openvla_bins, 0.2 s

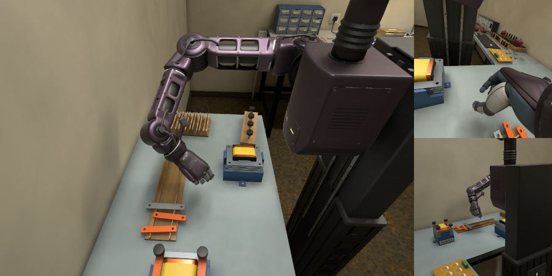R -4 108 695, 28 50 82, 72 45 -52, 12, tips 13 21 104, 13 55 105, 5 36 62, -9 34 55, -18 32 49. Base. Camera 662, 1 -75 -66

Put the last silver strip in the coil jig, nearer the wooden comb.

96 137 125 119 156 166 51 128 128 128 128 128 128 128 128 128 128 128 128 128 128 128 128 128 128
